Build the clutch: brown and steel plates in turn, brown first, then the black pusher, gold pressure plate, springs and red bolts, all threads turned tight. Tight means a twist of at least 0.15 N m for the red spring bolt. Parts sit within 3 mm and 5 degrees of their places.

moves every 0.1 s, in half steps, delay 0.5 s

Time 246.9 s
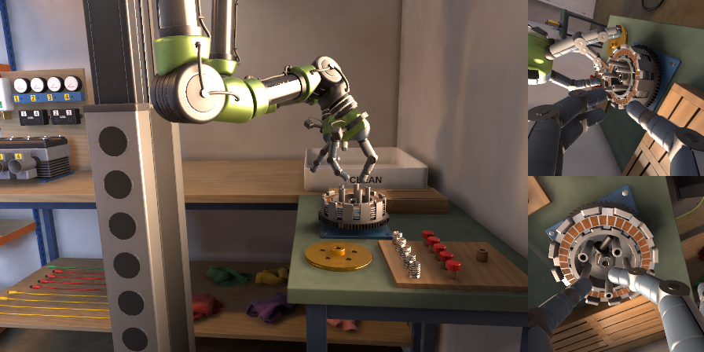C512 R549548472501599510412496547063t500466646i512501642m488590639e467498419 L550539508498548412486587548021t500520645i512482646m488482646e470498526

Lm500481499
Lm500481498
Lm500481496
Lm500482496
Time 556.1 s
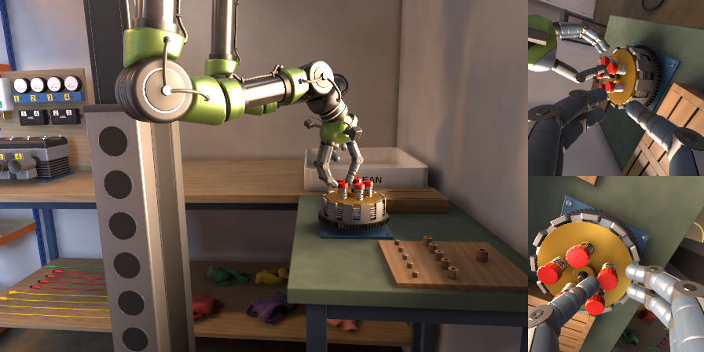C512 R542549467501600501407501463029t500472647i512518646m488518646e455497410 L550539508498548412486587548020t500519646i512482646m488482647e470498526

R479500543t500495501m500493498
R454498522t500496501m500489497
R445500495t500496501i500492499m500491497
R457498467i500492499m500498500
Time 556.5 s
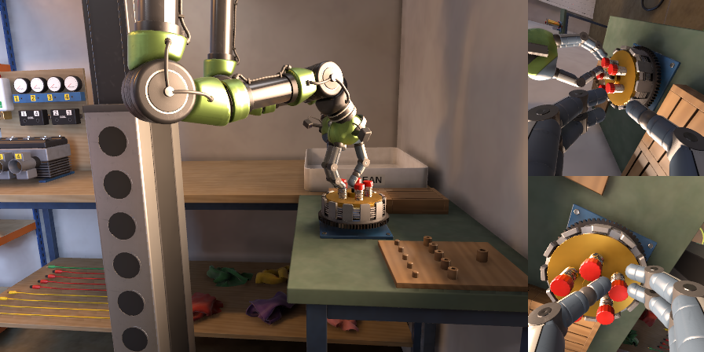C512 R547550465500600500407500463015t500488643i512518646m488522648e457498413 L549538508498548412486587548020t500519646i512482646m488482647e470498526

R489498449i500498499m500501500
R522502451m500502501
R549504470t500509498i500501500
R551504504t500510497
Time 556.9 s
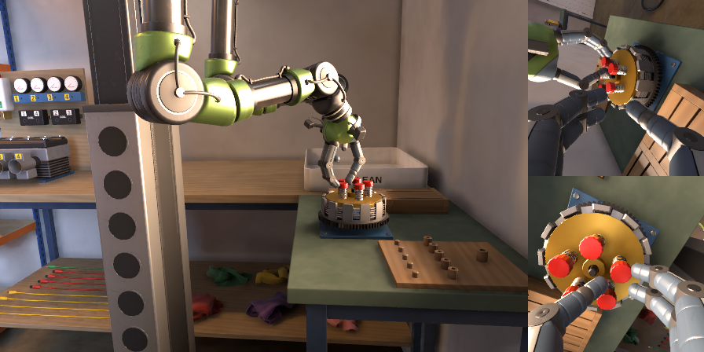C512 R544550471500600500407500463020t500482645i512522647m488518646e459498413 L550539508498548412486587548020t500519646i512482646m488482647e470498525

R537498538
R514498549t500497501
R480500545t500495502m500493498
R454500522t500497501m500489497
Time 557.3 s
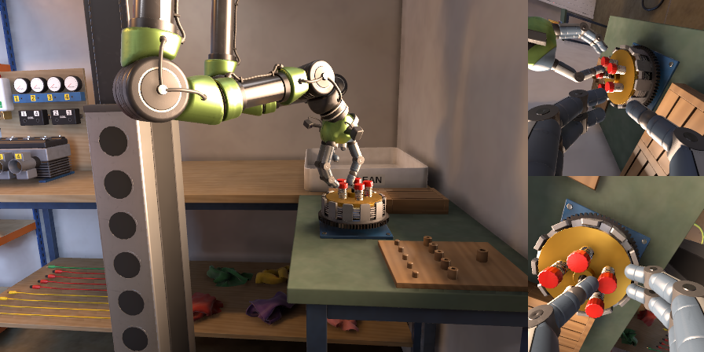C512 R542549466501600500407501462028t500473647i512518646m488518646e454497410 L549539509498548412486587547020t500519646i512482646m488482647e470498526

R445500495t500497501m500491498
R459498467i500493499m500498500
R490498451i500498499
R514500456t500503499m500502500
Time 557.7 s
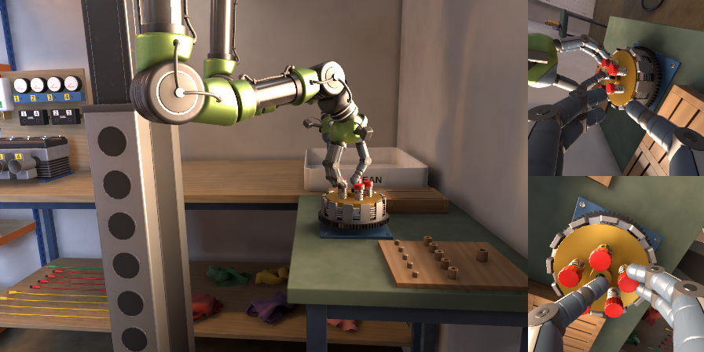C512 R548550469500600499407500463024t500484644i512522647m488527649e460498415 L549538508498548412486587548020t500519646i512482646m488482647e470498526

R524504483t500508498i500501500
R517506510t500510498m500501500
R511502521t500508498
Rt500506499
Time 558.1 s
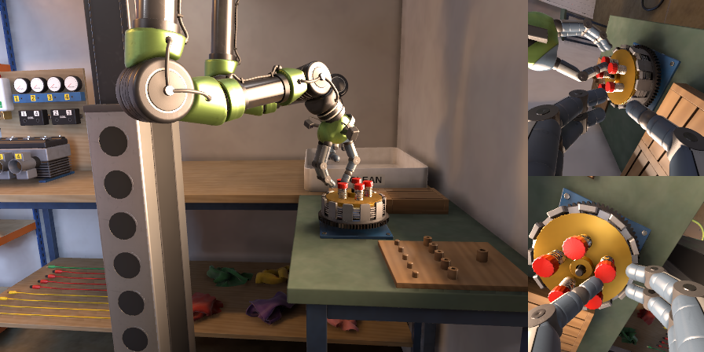C512 R541549469501600501407501463025t500475647i512518647m488517646e455497410 L550539509498548412486587548020t500519646i512482646m488482647e470498526

hold
Rt500502500
Rt500501500
R498490498t500501500
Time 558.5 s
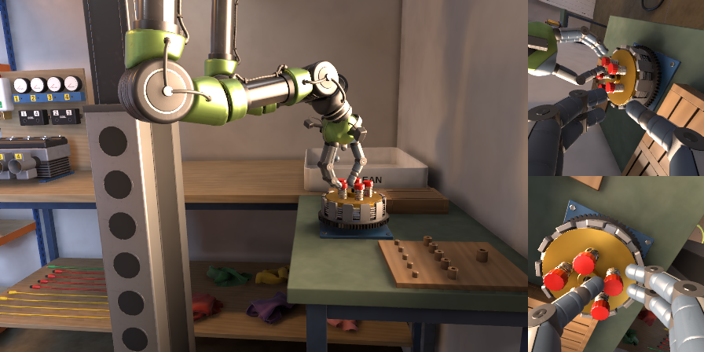C512 R545550466500600500407500463021t500480645i512518646m488518646e456497412 L550539508498548412486587548020t500519646i512482646m488482647e470498526

R498466498t500499500
R504454498
R515470494500502500500t500498500
R527496488498506500500t500498500
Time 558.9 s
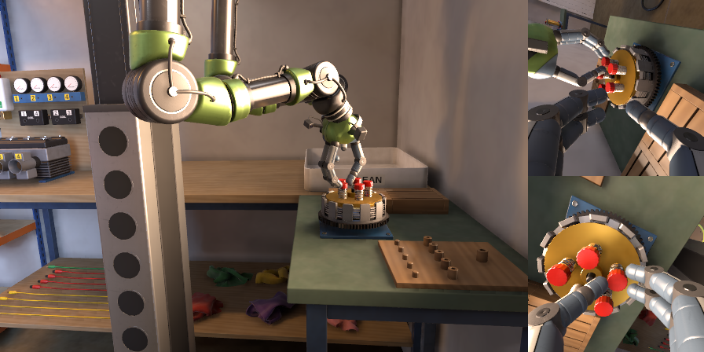C512 R545550468500600500407500463018t500483645i512518646m488519646e457498412 L549539508498548412486587548020t500519646i512482646m488482647e470498526

R532508484498508500500
R536506481500508500500
R536500481500508500500
R530500484
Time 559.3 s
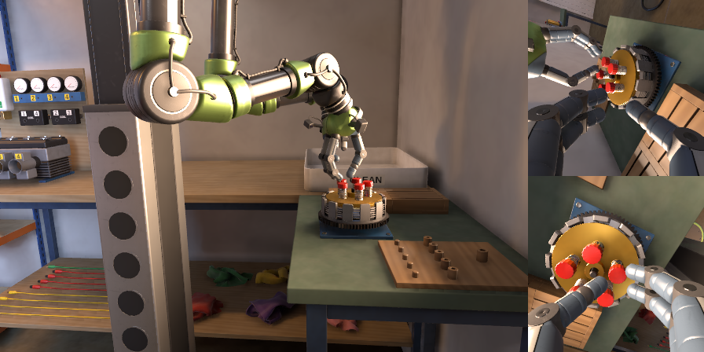C512 R545544467500600500407500463019t500482645i512518646m488519646e457498413 L549539508498548412486587548020t500519646i512482646m488482647e470498526

R515502492
R502510498
R492524501
R492532501
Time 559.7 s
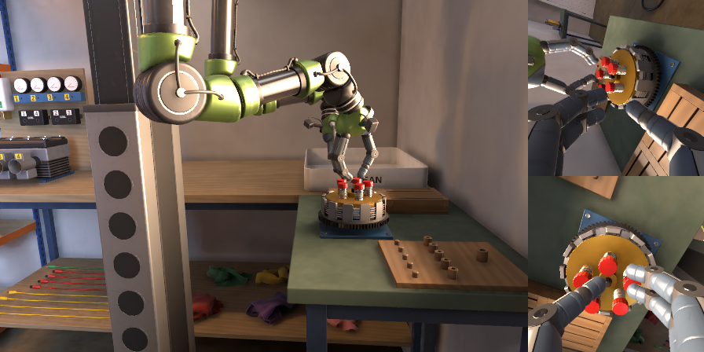C512 R551545465500600500406500467020t500481645i512518646m488519646e460498415 L550539508498548412486587548020t500519646i512482646m488482647e470498526

R494524501
hold
hold
hold
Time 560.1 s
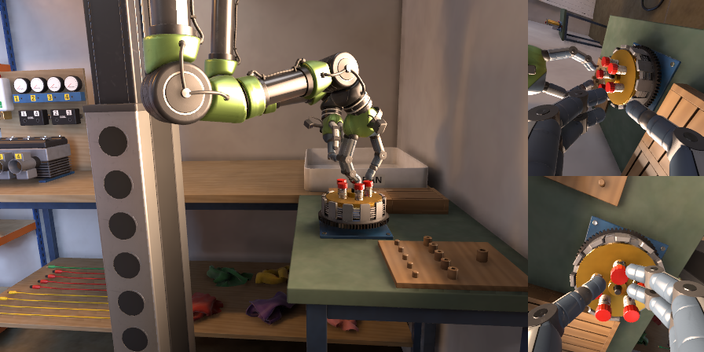C512 R554546463500600500405500469021t500481645i512518646m488519646e462498417 L550539508498548412486587548020t500519646i512482646m488482647e470498526

R496500501502502498500t500504500i500496500m500496500
hold
Rt500504500i500495500m500496500
R498500500500502500500t500499500i500495500m500496500
Ri500501500m500499500
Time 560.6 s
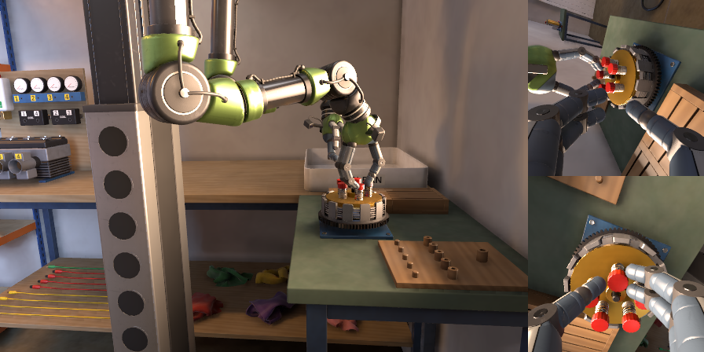C512 R554550464500600500405500469020t500481645i512518646m488518646e462498416 L549539508498548412486587548020t500519646i512482646m488482647e470498526

Rt500510496i500494497m500494497
R500502502t500520491i500487494m500487494
R500502500500506500500t500526487i500480492m500482492
R498502500500542500500t500519491i500485494m500486494
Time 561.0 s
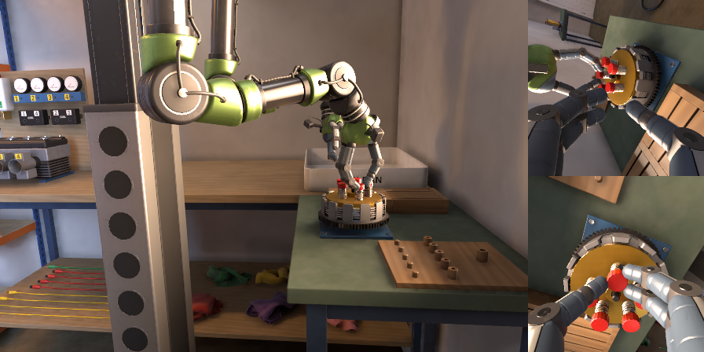C512 R554550464501600500405501469015t500483645i512515647m488515646e461498416 L549539508498548412486587548020t500519646i512482646m488482647e470498526

R498502498500582500500t500517493m500487495
R498502498500612500500
R498502498500622500500t500519491i500484493m500485494
R498500498500626498500t500522489i500482492m500484493
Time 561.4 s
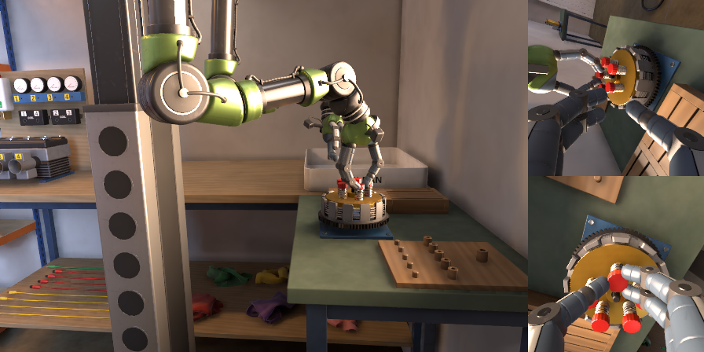C512 R554550464500600500405500470011t500486644i512514646m488513646e462498416 L549539508498548412486587548020t500519646i512482646m488482647e470498526

R498500496500626498500t500523489i500481492m500483493
R498500496500628500500
R498500496498620500500
R498500498498584500500
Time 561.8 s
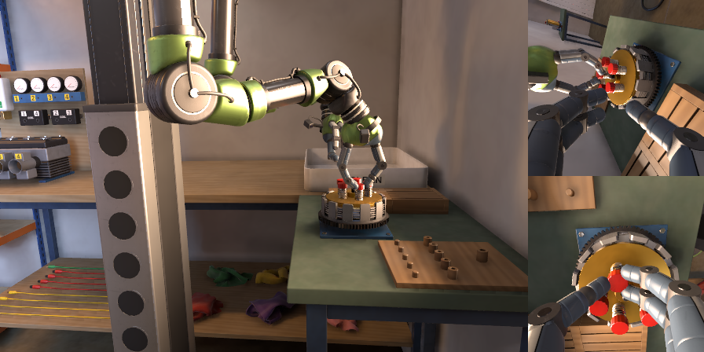C512 R554550463499600500402499517010t500486644i512514646m488512645e464498417 L549539508498548412486587548020t500519646i512482646m488482647e470498526

R498500498498544500500
hold
hold
hold
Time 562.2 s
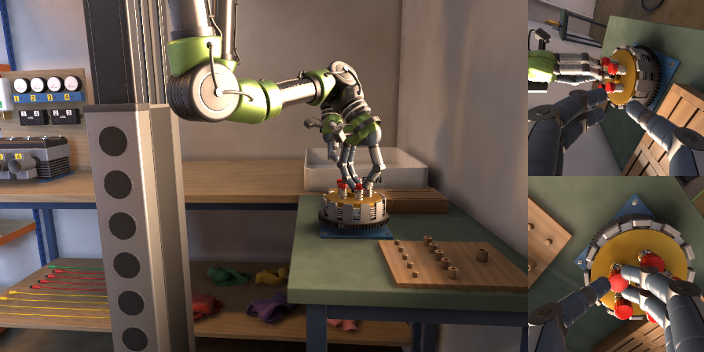C512 R554550463500600501440499580009t500486644i512514646m488512646e473498424 L549539508498548412486587548020t500519646i512482646m488482647e470498526

R498470498t500512495i500490496m500491496
R498448502500494500500t500499500i500499500m500499500
R500452518500456500500t500498500i500501500m500501500
R502484534500412500500t500492502i500506501m500507501
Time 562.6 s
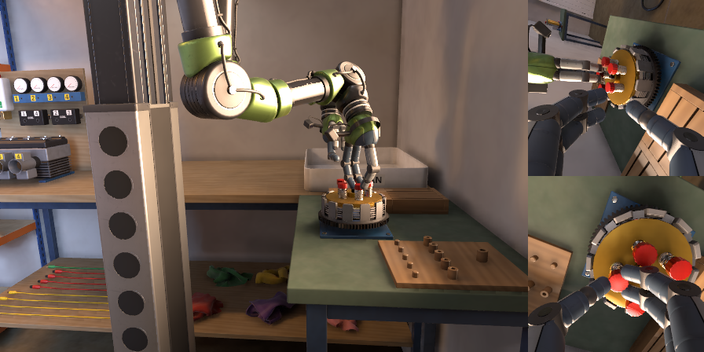C512 R554550463500600500465500594009t500486644i512514646m488512646e478497428 L549539508498548412486587548020t500519646i512482646m488482647e470498526

R502506546500380500500t500494502m500507501
R504506548500370498500t500496502i500504501m500505501
R504502550500366498500t500497501m500503501
R504500550500366498500
R505498552502366498500i500501500
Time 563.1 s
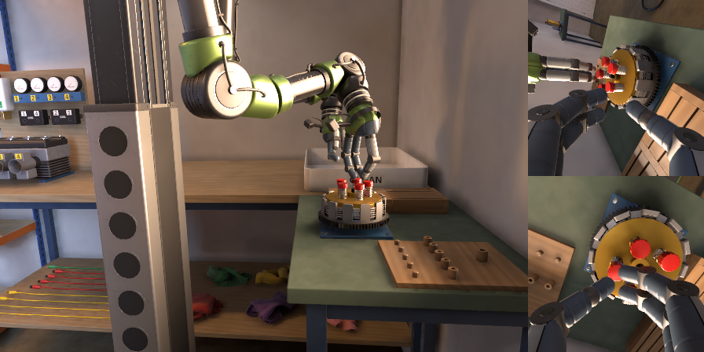C512 R554544464500600500458500591006t500488643i512512645m488510645e478497428 L550539508498548412486587548020t500519646i512482646m488482647e470498526

R504498548502374498500t500499500m500501500
R502500530502412498500
R499506508502454498500
R497520492
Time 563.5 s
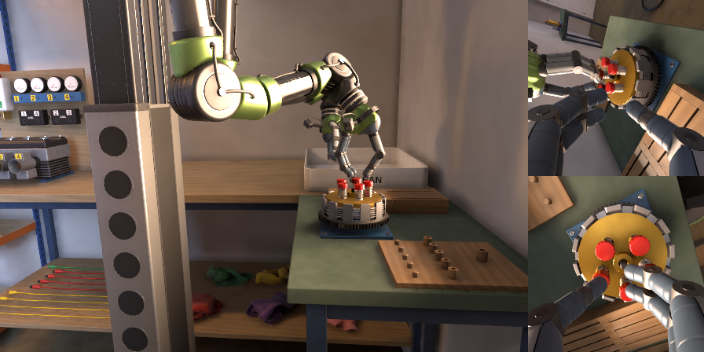C512 R555545472499600500408500538018t500482645i512517647m488517646e473498424 L549539508498548412486587548020t500519646i512482646m488482647e470498526

R495532491
R495528493
hold
R498504498
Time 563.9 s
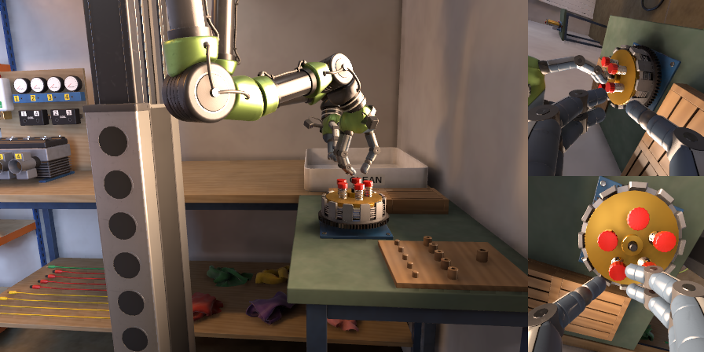C512 R556545480500600499406500466020t500481645i512518647m488518647e471498422 L550539508498548412486587548020t500519646i512482646m488482647e470498526

hold
hold
Rt500504500i500496500m500497500
Ri500495500m500496500
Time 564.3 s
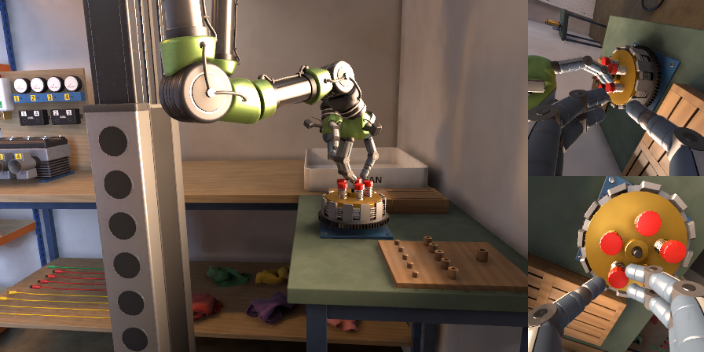C512 R556549479501600500408500460020t500481645i512518647m488518647e470498421 L549539508498548412486587548020t500519646i512482646m488482647e470498526

Rt500504500i500495500
R498498500500500502500t500499500i500499500m500496500
Rt500499500m500499500
Rt500510496i500492497m500494498
R498500500t500520491i500484493m500487494
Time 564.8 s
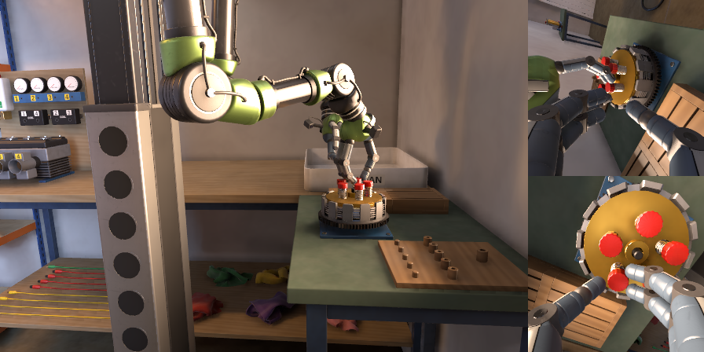C512 R556550479500600500408500460019t500481645i512518647m488517646e470498421 L550539508498548412486587548020t500519646i512482646m488482647e470498526

R498502500500506498500t500526487i500478490m500481491
R498502498500542500500t500524488
R498502496500582500500t500517492i500483493m500487494
R498500496500614500500i500484494m500488495
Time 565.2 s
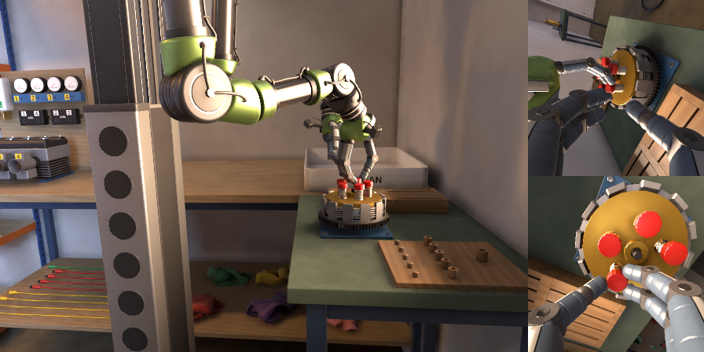C512 R556550479500600500408500460015t500482646i512516647m488514647e470498421 L549539508498548412486587548020t500519646i512482646m488482647e470498526

R498500496500624498500t500519491i500483493m500486494
R499500496500628498500t500522489i500481492m500484493
R499500496500628498500t500523488i500480491m500483492
R498500496500628500500
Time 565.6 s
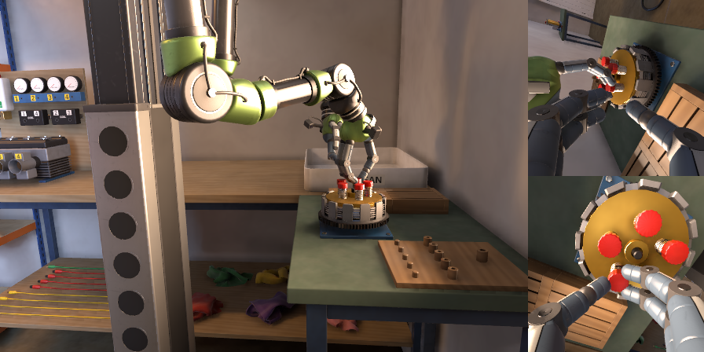C512 R556550479500600500406500466010t500486644i512514646m488512645e470498422 L550539508498548412486587548020t500519646i512482646m488482647e470498526

R498500496498620500500
R498500496498586500500
hold
hold
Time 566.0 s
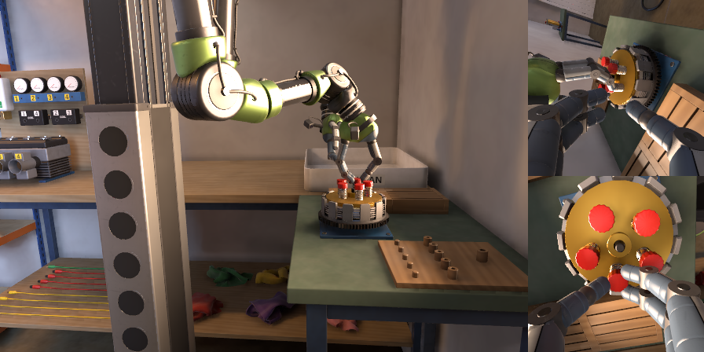C512 R556550479499600500406499535010t500486644i512513646m488512645e476498427 L550539508498548412486587548020t500519646i512482646m488482647e470498526

hold
R500500498
R500494498t500517493i500485494m500487495
R498470498t500506498i500495498m500495498
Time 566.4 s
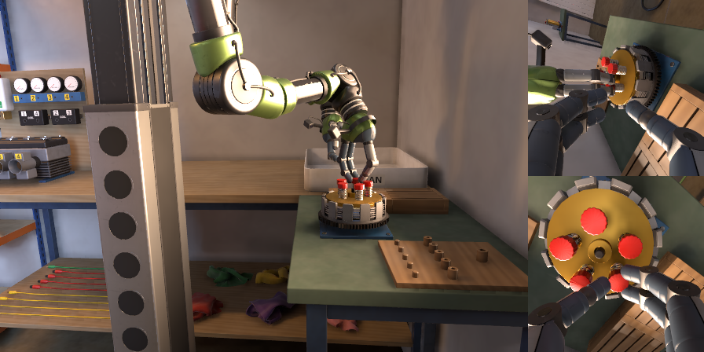C512 R556550479500600501446499584009t500486644i512514646m488512645e484496435 L549539508498548412486587548020t500519646i512482646m488482647e470498526

R496448497500494500500t500499500i500501500m500501500
R486454488500460500500t500497500i500502500m500501500
R475486475500420500500i500505501m500506501
R465506466500390500500t500495501m500505501
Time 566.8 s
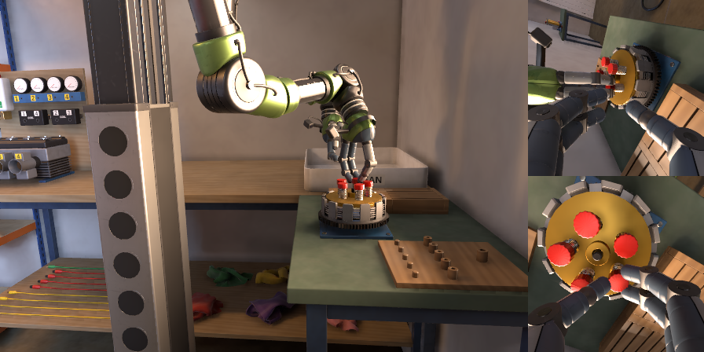C512 R556550478500600500456500590009t500486644i512514646m488512645e485495436 L549539508498548412486587548020t500519646i512482646m488482647e470498526

R463506462500378500500t500497501i500503500m500504500
R463500462500376498500t500497501m500503500
R463500464502376498500t500498501m500502501
R463498464502378498500
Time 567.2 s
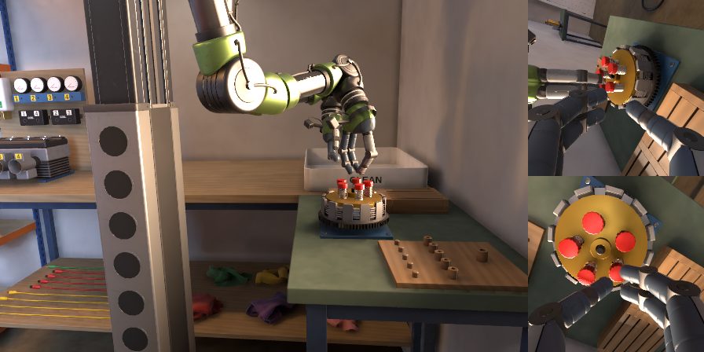C512 R556544478500600500450500587009t500487643i512514646m488512645e484496435 L550539508498548412486587548020t500519646i512482646m488482647e470498526

R468498468502384498500
R479500481500420498500
R495506495500458498500
R502522504
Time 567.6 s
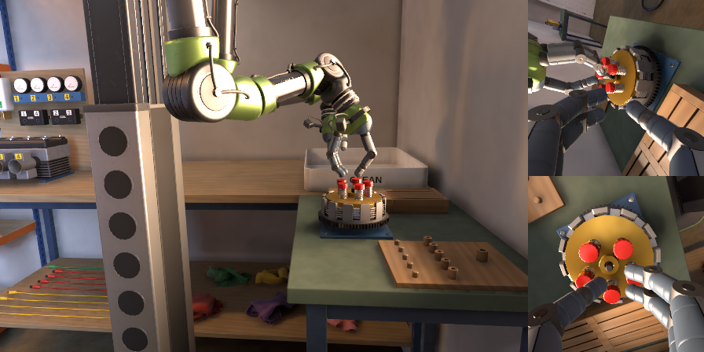C512 R550545473499600500410499543018t500482644i512517646m488517646e470498421 L549539508498548412486587548020t500519646i512482646m488482647e470498526

R505532505
R502528504
R500514502
hold
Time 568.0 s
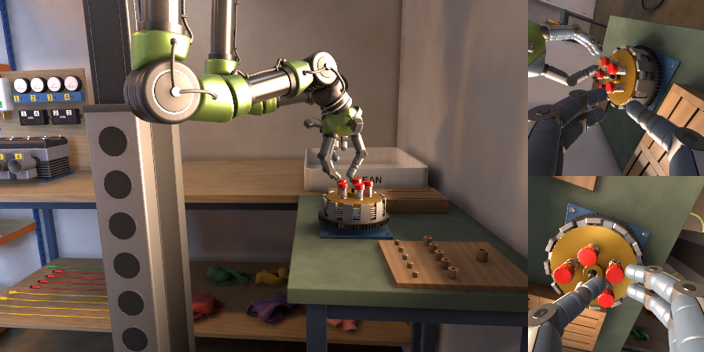C512 R544545467500600500405500468020t500481645i512518646m488518647e457498412 L549539508498548412486587548020t500519646i512482646m488482647e470498526

hold
hold
hold
R498498500t500503500i500496500m500495500
